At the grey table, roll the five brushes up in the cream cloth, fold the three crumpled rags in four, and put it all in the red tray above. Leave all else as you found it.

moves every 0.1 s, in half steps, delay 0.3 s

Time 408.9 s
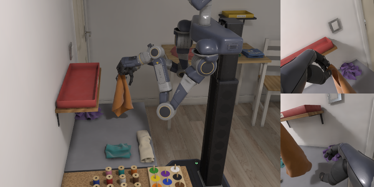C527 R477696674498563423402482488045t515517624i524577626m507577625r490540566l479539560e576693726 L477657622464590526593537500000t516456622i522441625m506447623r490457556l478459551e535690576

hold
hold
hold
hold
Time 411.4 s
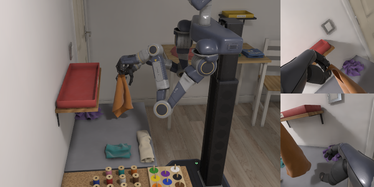C527 R477696674498563423402482488045t515517624i524577626m507577625r490540566l479539560e576693726 L476656622465593512591537481000t516456622i522441625m506447624r490457556l478459551e530686574

L500494500472518504500
L500496500472520504500
L500496498472520502500
L500496498474518502500
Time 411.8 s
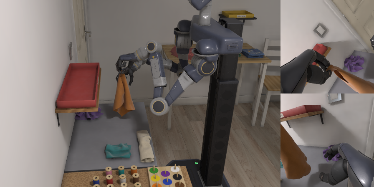C527 R477696674498563423402482488045t515517624i524577626m507577625r490540566l479539560e577693726 L476655622463593498586533460000t516456622i522441625m506447624r490457556l478459551e525681571

L500496500474518504500
L502496500476520506500
L502496498480522510500
L500496498482524512500
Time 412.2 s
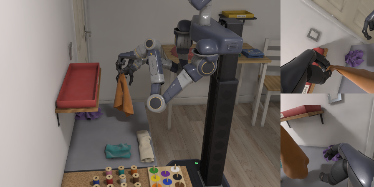C527 R477696674498563423402482488045t515517624i524577626m507577625r490540566l479539560e577693726 L475654621459590482577523440000t516456622i522441625m506447624r490457556l478459551e521675569

L500498496484524512500
L500498496486524512500
L500498496488526514500
L500498496488526514500
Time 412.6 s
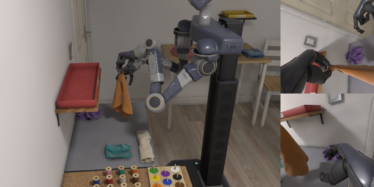C527 R477696674498563423402482488045t515517624i524577626m507577625r490540566l479539560e577693726 L474653621451584476566517427000t516456622i522441625m506447623r490457556l478459551e521674566

L502498496488526514500
L500498496486526514500
L500498496486524512500
L500500496488524512500
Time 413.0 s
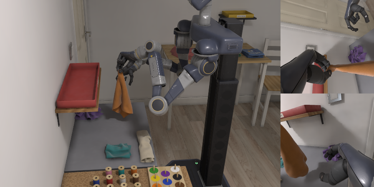C527 R477696674498563423402482488045t515517624i524577626m507577625r490540566l479539560e577693726 L473653620439576478549515414000t516456622i522441625m506447623r490457556l478459551e524676562

L500500496488526514500i499513495
L500498494488526514500
L500498494488522512500
L500498496490518510500t502479490
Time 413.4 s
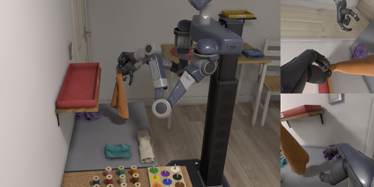C527 R477696674498563423402482488045t515517624i524577626m507577625r490540566l479539560e577693726 L472652620428567483530509405000t516456622i522443625m506448623r490457556l478459551e528678557

L500498498492514506500
L500500498496508504500
L502500498498504502500m500509496
hold
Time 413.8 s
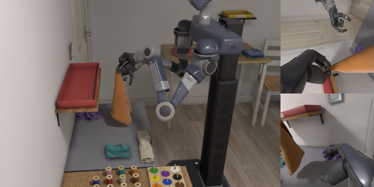C527 R477696674498563423402482488045t515517624i524577626m507577625r490540566l479539560e577693726 L471652619419559491512501401000t516455622i523446624m506448623r490457556l478459551e531679553

L502498498i498510496
Lt502479489
Lt502478489
hold
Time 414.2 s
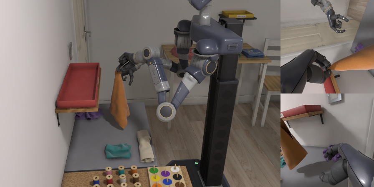C527 R477696674498563423402482488045t515517624i524577626m507577625r490540566l479539560e577693726 L471652619418557493509500400000t517455622i524446624m507449623r490457556l478459551e532679552

hold
Li497511496
hold
hold
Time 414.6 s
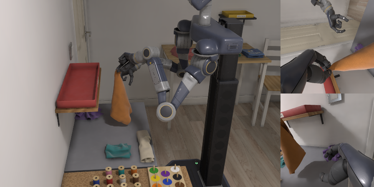C527 R477696674498563423402482488045t515517624i524577626m507577625r490540566l479539560e577693726 L471652619419558493509500400000t517455622i524446624m508449623r490457556l478459551e532679552

hold
hold
hold
hold
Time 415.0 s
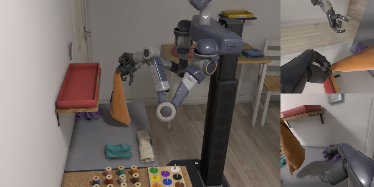C527 R477696674498563423402482488045t515517624i524577626m507577625r490540566l479539560e577693726 L471652619419558493509500400000t517455623i523446624m507449623r490457556l478459551e532679552

hold
hold
hold
hold
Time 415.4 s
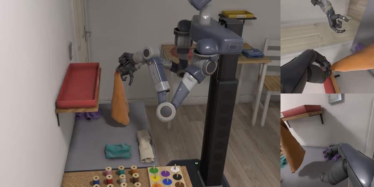C527 R477696674498563423402482488045t515517624i524577626m507577625r490540566l479539560e577693726 L471652619419558493509500400000t517455623i523446624m507449623r490457556l478459551e532679552

hold
hold
hold
hold
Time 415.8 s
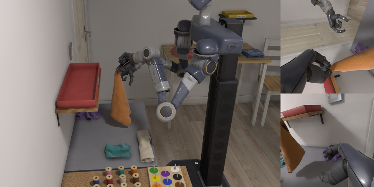C527 R477696674498563423402482488045t515517624i524577626m507577625r490540566l479539560e577693726 L471652619419558493509500400000t517455623i523446624m507449623r490457556l478459551e532679552

hold
hold
hold
hold
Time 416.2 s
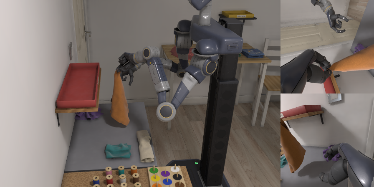C527 R477696674498563423402482488045t515517624i524577626m507577625r490540566l479539560e577693726 L471652619419558493509500400000t517455623i523446624m507449623r490457556l478459551e532679552

hold
hold
hold
hold
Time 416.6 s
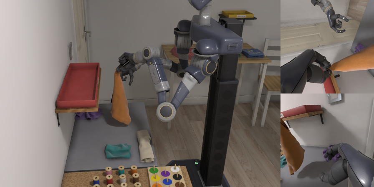C527 R477696674498563423402482488045t515517624i524577626m507577625r490540566l479539560e577693726 L471652619419558493509500400000t517455623i523446624m507449623r490457556l478459551e532679552

hold
hold
hold
hold
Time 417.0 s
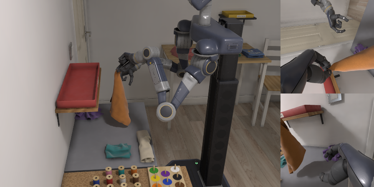C527 R477696674498563423402482488045t515517624i524577626m507577625r490540566l479539560e577693726 L471652619419558493509500400000t517455623i523446624m507449623r490457556l478459551e532679552

hold
hold
hold
hold
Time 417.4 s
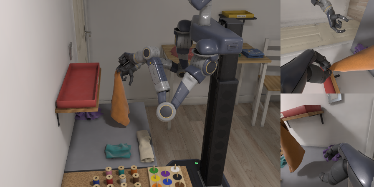C527 R477696674498563423402482488045t515517624i524577626m507577625r490540566l479539560e577693726 L471652619419558493509500400000t517455623i523446624m507449623r490457556l478459551e532679552

hold
hold
hold
hold
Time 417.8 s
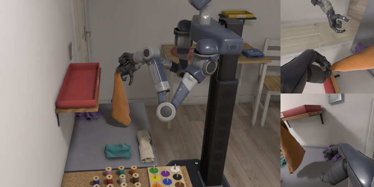C527 R477696674498563423402482488045t515517624i524577626m507577625r490540566l479539560e577693726 L471652619419558493509500400000t517455623i523446624m507449623r490457556l478459551e532679552

hold
hold
hold
hold
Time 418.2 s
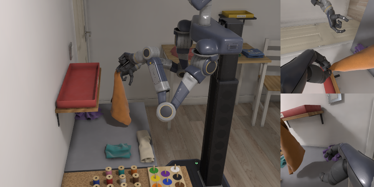C527 R477696674498563423402482488045t515517624i524577626m507577625r490540566l479539560e577693726 L471652619419558493509500400000t517455623i523446624m507449623r490457556l478459551e532679552

hold
hold
hold
hold
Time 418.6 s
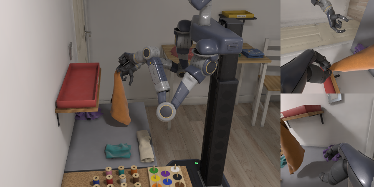C527 R477696674498563423402482488045t515517624i524577626m507577625r490540566l479539560e577693726 L471652619419558493509500400000t517455623i523446624m507449623r490457556l478459551e532679552

R504502498498500498500
R508508496496502496500
R512512494494504494500
R516514492490504490500
R520518488488502488500
R520520484486504486500e516512470
R520520478482504484500e518514462
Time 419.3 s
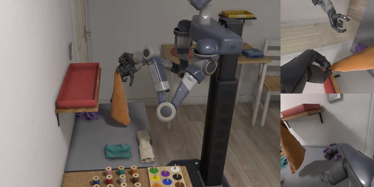C527 R478697674499561421402485490045t515517624i524577626m507577625r490540566l479539560e578694724 L471652619419558493509500400000t517455623i523446624m507449623r490457556l478459551e532679552

R522516474478504484500e516514458
R520510470476504484500e516514454
R514504466476504484500e510514450
R508496462474504486500e504514446
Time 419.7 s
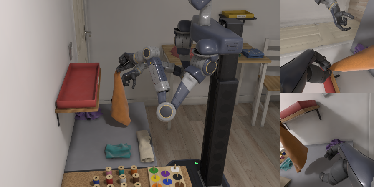C527 R482701670503552414400495494045t515517624i524577626m507577625r490540566l479539560e582697717 L471652619419558493509500400000t517455623i523446624m507449623r490457556l478459551e532679552

R502488460472502488500e498516442
R498478460472502492500e488516442
R490468462474502494500e482514444
R484460468476500496500e472512448
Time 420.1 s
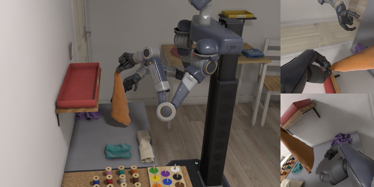C527 R485701661505531405400507497045t515517624i524577626m507577625r490540566l479539560e585700703 L471652619419558493509500400000t517455623i523446624m507449623r490457556l478459551e532679552

R478454472476498500500e464508452
R474448478478498502500e460508458
R474444486482498502500e456506466
R472444492486498504500
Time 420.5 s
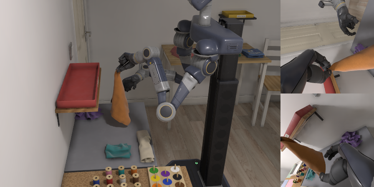C527 R483695654505514401401510496045t515517624i524577626m507577625r490540566l479539560e582703695 L471652619419558493509500400000t517455623i523446624m507449623r490457556l478459551e531679552

R472444498490498506500
R476446504492498506500e454502492
R478450508494500506500e460500502
R480456512496500506500e460498506
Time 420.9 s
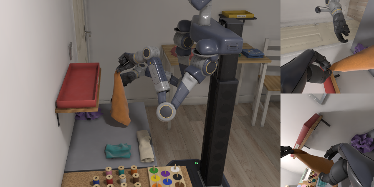C527 R476681650507499400400507493045t515517624i524577626m507577625r490540566l479539560e570704686 L471652619419558493509500400000t517455623i523446624m507449623r490457556l478459551e532679552

R484462510498498506500e462498506
R486468512500498504500e468498508
R490474512e472496510
R492478512502500502500e478496510
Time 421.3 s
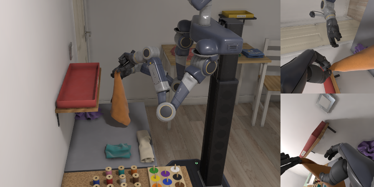C527 R471671651508495400400503492045t515517624i524577626m507577625r490540566l479539560e563704686 L471652619419558493509500400000t517455623i523446624m507449623r490457556l478459551e532679552

R496484508e484498510
R498490506500500502500
R500494502500500502500
hold
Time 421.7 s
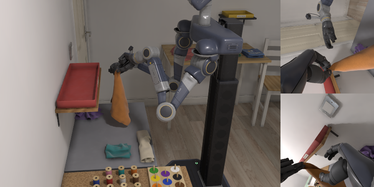C527 R468665654509496400400501491045t515517624i524577626m507577625r490540566l479539560e557703689 L471652619419558493509500400000t517455623i523446624m507449623r490457556l478459551e532679552

R502498500
hold
hold
hold
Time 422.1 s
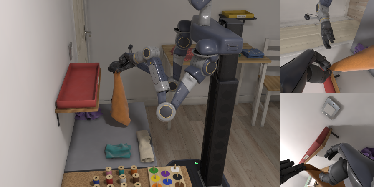C527 R468664655509497400400500491045t515517624i524577626m507577625r490540566l479539560e556703689 L471652619419558493509500400000t517455623i523446624m507449623r490457556l478459551e531679552

R500498480t500502500i500498500m500498500
R496494458t500504500
R496492450t501512498i500494499m499494498r500500498l500501498
R496492450t500505500i500495500m500495500r500500499l501500500
R496494450t500503500i500495500m500496500r500499500l500500501
R496494452t499504501i500493500m500493501r500500501l500500501
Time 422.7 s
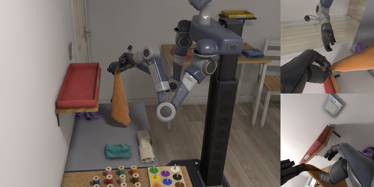C527 R467663648509496400400500491037t515522624i524574625m506574625r490540566l479539559e556703688 L471652619419558493509500400000t517455623i523446624m507449623r490457556l478459551e531679552

R496494454t500501500i500499500m500499500
R498494458t501510498i499495499m500495499r500501498l500500498
R498494464t500504500i500496500m500495500r499500500l501500500
R500494468m500496500r500500501
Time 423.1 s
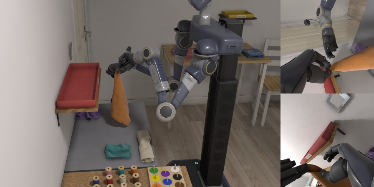C527 R466662638509496400400500491026t515527624i524567625m506568625r490540566l479539560e556703688 L471652619419558493509500400000t517455623i523446624m507449623r490457556l478459551e531679552

R504496472t499500501i500497500m500497500l500500501
R506498476t500506498i500497499m500496499r500500499l500500499
R504498478t500501500i500499500m500498500r500499500l500500501
R504498476t501506498i500497499m500497499r500500499l500500499
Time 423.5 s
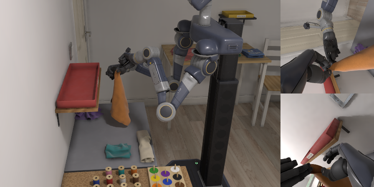C527 R465661629509497400400500491017t515531624i524563625m506563625r490540566l479539559e555703687 L471652619419558493509500400000t517455623i523446624m507449623r490457556l478459551e531679552

R504498476t500497501i500500501m500501501r500500501l500500501
R504498478t500503499i500499500m500498499r500500499l500500499
R504496478t500496501i500502501m500501501r500500501l500500501
R504498478i500501500
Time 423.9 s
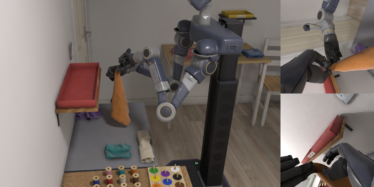C527 R466661624509497400400500491010t515535623i524560625m506560624r490540566l479539559e555703687 L471652619419558493509500400000t517455623i523446624m507449623r490457556l478459551e531679552

R504498486m500502501
hold
hold
hold
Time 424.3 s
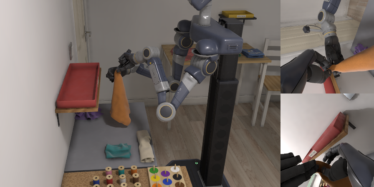C527 R466661620509497400400500491014t515532624i524562625m506561625r490540566l478539560e555703686 L471652619419558493509500400000t517455623i523446624m507449623r490457556l478459551e531679552

hold
hold
R500500502
hold
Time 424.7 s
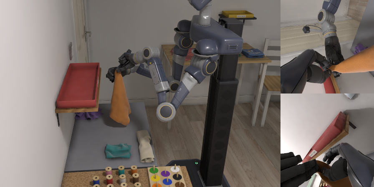C527 R466661620509497400400500491015t515532624i524562625m506562625r490540566l478539560e555703686 L471652619419558493509500400000t517455623i523446624m507449623r490457556l478459551e531679552

hold
hold
hold
hold
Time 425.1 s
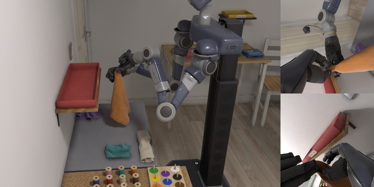C527 R466661620509496400400500491015t515532624i524562625m506562625r490540566l478539560e555703686 L471652619419558493509500400000t517455623i523446624m507449623r490457556l478459551e531679552

hold
hold
hold
hold
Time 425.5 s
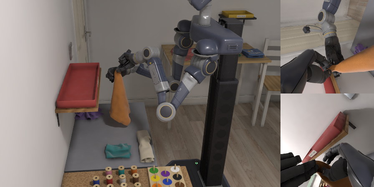C527 R466661620509497400400500491015t515532624i524562625m506562625r490540566l478539560e555703686 L471652619419558493509500400000t517455623i523446624m507449623r490457556l478459551e531679552

hold
hold
hold
hold
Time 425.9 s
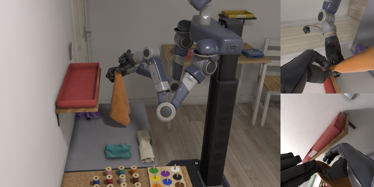C527 R466661620509497400400500491015t515532624i524562625m506562625r490540566l478539560e555703686 L471652619419558493509500400000t517455623i523446624m507449623r490457556l478459551e531679552

hold
hold
hold
hold
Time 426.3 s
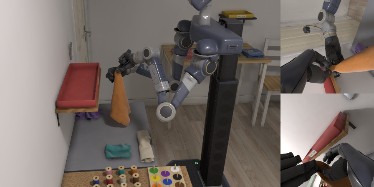C527 R466661620509497400400500491015t515532624i524562625m506562625r490540566l478539560e555703686 L471652619419558493509500400000t517455623i523446624m507449623r490457556l478459551e531679552

hold
hold
hold
hold
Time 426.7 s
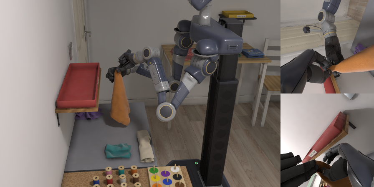C527 R466661620509497400400500491015t515532624i524562625m506562625r490540566l478539560e555703686 L471652619419558493509500400000t517455623i523446624m507449623r490457556l478459551e531679552

hold
hold
hold
hold
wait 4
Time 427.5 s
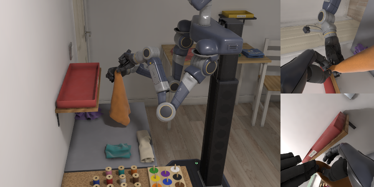C527 R466661620509497400400500491015t515532624i524562625m506562625r490540566l478539560e555703686 L471652619419558493509500400000t517455623i523446624m507449623r490457556l478459551e531679552

Rm500499499
R504498502t500506499i500498500m500496499r500500499l501500499
Rt499500500i500501500m500499500
Rt500508498i499496499m500496499r500500498l500500499
Rt500498500i500500501m500501500r500500501
Rt501506498i500496499m500497499r500500499
Rt502514495i499492497m499493497r500500498l501501498
Rt503523491i498488495m499489495r500500497
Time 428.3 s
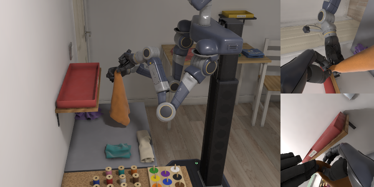C527 R466661620509497400400500491010t515535623i523561625m506559625r490540565l479539559e555703686 L471652619419558493509500400000t517455623i523446624m507449623r490457556l478459551e531679552

Rm499491496r500500497l501501497
Rt502517492i499491497r500500497
R502500500t502517492m500491496r500500497l500500498
Rt502518492i498489496m500491496r500500497l500500498
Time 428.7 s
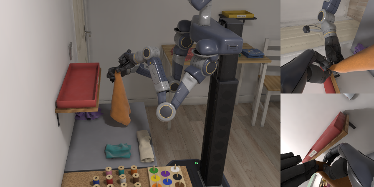C527 R466661620509497400400500491000t516543621i523556624m506555623r490540564l479540557e555703686 L471652619419558493509500400000t517455623i523446624m507449623r490457556l478459551e531679552

R504500498l500500498
Rm499490495r500501497l500501498
Rt502518492i498488496l500501498
Rl500501498
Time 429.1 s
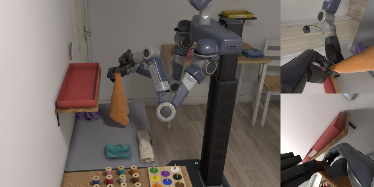C527 R466661620509496400400500491000t516544621i523556624m506554623r490540560l479540554e555703686 L471652619419558493509500400000t517455623i523446624m507449623r490457556l478459551e532679552

Rm500490495r499501499
Rt503519491
Ri497488495m499489495r500501499
Rr500501499
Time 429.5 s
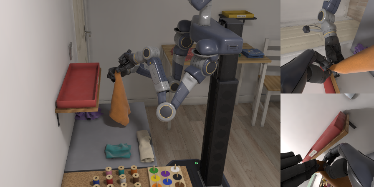C527 R466661620509497400400500491000t516544621i523556625m505554623r490541557l478541552e555703686 L471652619419558493509500400000t517455623i523446624m507449623r490457556l478459551e532679552

Ri498487495
Rr500501499
hold
Rt502520491
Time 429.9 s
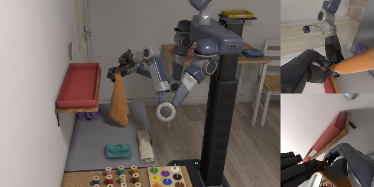C527 R466661620509497400400500491000t515544621i523556625m504553623r490542556l478542551e555703686 L471652619419558493509500400000t517455623i523446624m507449623r490457556l478459551e532679552

hold
hold
Rm501490495 Lm498509495
hold
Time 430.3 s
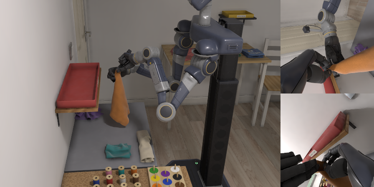C527 R466661620509497400400500491000t516544621i524555625m504552623r490543556l478542551e555703686 L471652619419558493509500400000t517455623i523446624m508449623r490457556l478459551e532679552

hold
Ri496487495
hold
Rt502520490m499489494
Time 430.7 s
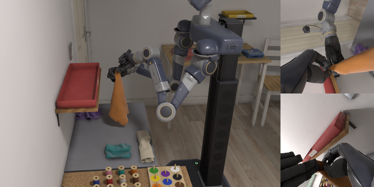C527 R466661620509497400400500491000t516544622i525556625m506553624r490543556l478542551e555703686 L471652619419558493509500400000t517455623i523446624m507449623r490457556l478459551e532679552

hold
hold
hold
hold
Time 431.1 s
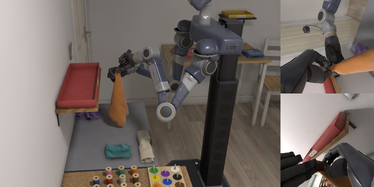C527 R466661620509497400400500491000t516544622i523556625m505552624r490543556l478542551e555703686 L471652619419558493509500400000t517455623i523446624m507449623r490457556l478459551e532679552

hold
hold
hold
hold
